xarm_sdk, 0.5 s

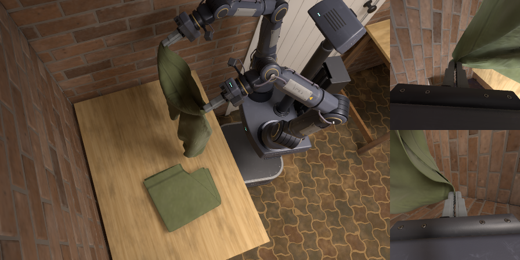R 568 -96 571, 85 24 -47, 46 12 88, 2. L 470 192 583, 85 23 -47, -46 -12 -88, 3. Base. Camera 641 612 1448, -12 -37 -92, -98 17 6
right.set_servo_cartesian([568.4, -95.9, 571.0, 118.2, -0.3, 105.6])
right.set_gripper_position(16)
left.set_servo_cartesian([470.3, 191.6, 583.0, -118.2, 0.4, -74.8])
left.set_gripper_position(23)
base.move(0.0, 0.0, 0.0)

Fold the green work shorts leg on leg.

right.set_servo_cartesian([567.3, -90.2, 572.0, 118.1, 0.0, 105.6])
right.set_gripper_position(0)
left.set_servo_cartesian([469.2, 196.8, 583.0, -118.2, 0.2, -74.9])
left.set_gripper_position(3)
base.move(-21.0, 48.4, 11.1)
